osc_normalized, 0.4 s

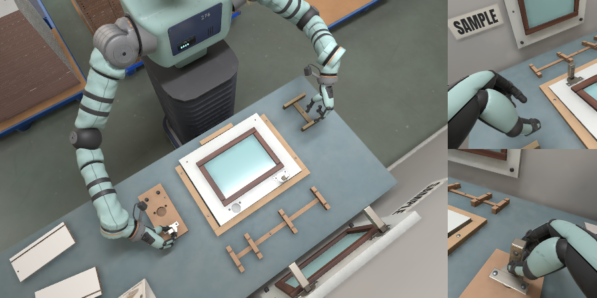R 538 -401 48, 0 57 -82, 100 0 0, 9, tips 13 27 105, 20 49 105, 5 49 105. L 479 222 151, 0 -49 -87, -100 0 0, 19, tips 12 -17 105, 13 -61 105, 6 -37 62. Base. Camera 681 -288 1027, -29 19 -94, 55 83 0

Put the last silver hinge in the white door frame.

[0.008, 0.021, 0.101, 0.000, 0.000, 0.000, 1.00, 0.000, 0.000, 0.000, 0.000, 0.000, 0.000, 0.000, 0.000, 0.000, 0.000, 0.000, 0.000, 0.000, 0.000, 0.000, 0.52, 0.000, 0.000, 0.000, 0.000, 0.000, 0.000, 0.000, 0.000, 0.000, 0.000, 0.000, 0.000]
